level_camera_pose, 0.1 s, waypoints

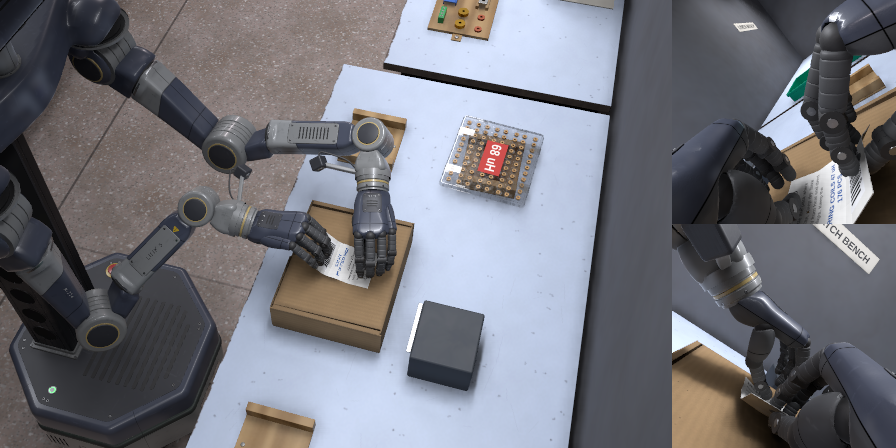R -34 1240 850, 65 74 -15, 71 -67 -23, 0, tips 15 42 124, 21 54 125, 4 55 124, -12 50 121, -28 54 109. L 42 1250 819, -1 86 -50, 2 50 86, 12, tips 16 -37 123, 21 -63 126, 4 -64 126, -13 -63 122, -28 -66 109. Base. Camera 1335, -1 81 59, 100 1 0
R492810463565574485571433477000t500500500i500500500m500500500r500500500l500500500 L511813455499586450502550586012t500500500i500500500m500500500r500500500l500500500 B500500500

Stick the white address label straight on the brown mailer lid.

R492810463566574485570433478000t500498500i500503500m500503500r500502500l500503500 L511815454499587450501550587021t499510503
